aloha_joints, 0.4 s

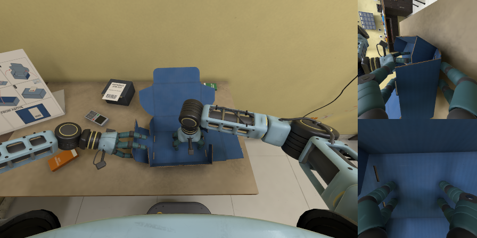R joints 56 25 -83 102 58 -89 -17, 388 -37 17, 0 0 -100, -3 100 0, 78, tips 19 -47 131, 19 47 131, -19 47 131, -19 -47 131. L joints 35 79 -72 116 141 -40 -100, 344 149 84, 4 -88 -47, -2 47 -88, 79, tips 19 48 131, 19 -47 131, -19 -47 131, -19 48 131. Torso joints 673. Base. Head 0 56. Camera 121 2 602, 56 0 -83, 0 -100 0
[0.610, 1.374, -1.259, 2.023, 2.456, -0.693, -1.745, 0.71, 0.019, 0.048, 0.131, 0.019, -0.047, 0.131, -0.019, -0.047, 0.131, -0.019, 0.048, 0.131, 0.976, 0.434, -1.445, 1.778, 1.017, -1.548, -0.289, 0.70, 0.019, -0.047, 0.131, 0.019, 0.047, 0.131, -0.019, 0.047, 0.131, -0.019, -0.047, 0.131, 0.673, 0.000, 0.000, 0.000, -0.002, 0.976]

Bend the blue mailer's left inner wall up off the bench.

[0.603, 1.372, -1.253, 2.019, 2.456, -0.696, -1.745, 0.50, 0.019, 0.042, 0.131, 0.019, -0.038, 0.131, -0.019, -0.037, 0.131, -0.019, 0.038, 0.132, 0.963, 0.432, -1.455, 1.761, 1.004, -1.527, -0.292, 0.70, 0.019, -0.046, 0.131, 0.019, 0.048, 0.132, -0.019, 0.047, 0.132, -0.019, -0.047, 0.131, 0.672, 0.000, 0.000, 0.000, -0.003, 0.976]
